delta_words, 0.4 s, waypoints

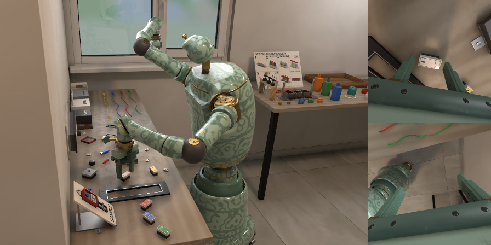R -160 494 2078, 0 100 0, -29 0 96, 110. L -202 758 1196, -1 100 1, 55 0 83, 59. Base. Camera 789, 2 40 92, 100 -5 0

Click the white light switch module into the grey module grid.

R right 0 L down 2 near 1 close 24
